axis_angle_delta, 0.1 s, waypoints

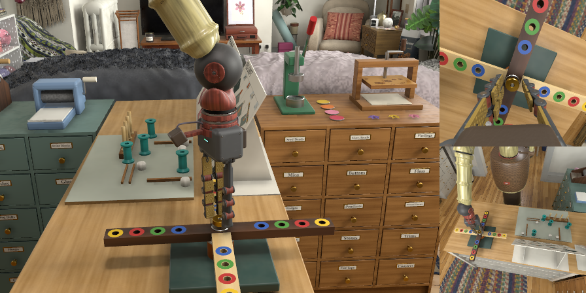R 686 -134 117, 0 0 -100, 40 -92 0, 39. Base. Camera 659 -956 574, 3 93 -37, 100 -4 -1

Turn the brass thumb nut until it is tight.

position: 0.0 0.0 0.0; rotation: 0.00 0.00 1.00 29.6
base: 0.0 0.0 0.0
